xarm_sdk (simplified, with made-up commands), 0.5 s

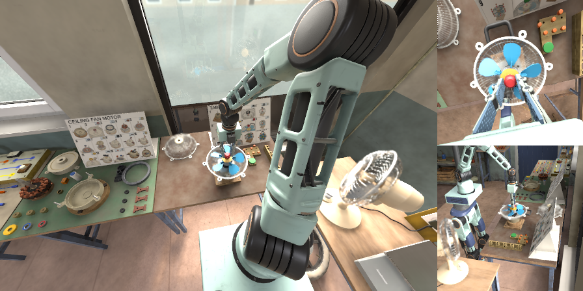R 442 -4 203, 0 0 -100, 3 -100 0, 30. Base. Camera -3 121 789, 65 -12 -75, -18 -98 0
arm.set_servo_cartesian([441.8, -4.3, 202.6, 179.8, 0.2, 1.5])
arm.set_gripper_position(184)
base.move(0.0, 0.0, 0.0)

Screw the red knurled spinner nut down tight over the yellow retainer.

arm.set_servo_cartesian([441.8, -4.6, 201.6, 179.8, 0.2, -60.1])
arm.set_gripper_position(0)
base.move(-0.2, 0.2, 0.0)
